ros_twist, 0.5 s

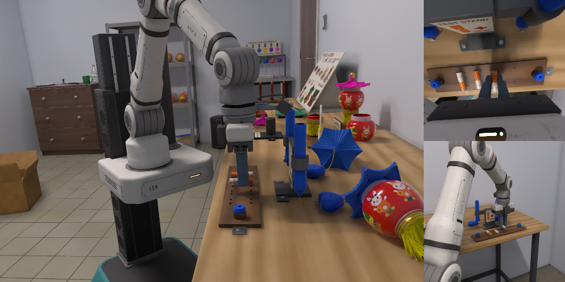R 598 -19 40, 1 2 -100, 76 -65 -1, 13. Base. Camera 1090 -415 287, -81 53 -25, 56 82 -6

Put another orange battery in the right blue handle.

twist: {linear: {x: 0.060, y: 0.009, z: 0.216}, angular: {x: 0.61, y: -0.54, z: 0.00}}
gripper: {position: 0.000}
cmd_vel: {linear: {x: 0.000, y: 0.000}, angular: {z: 0.000}}
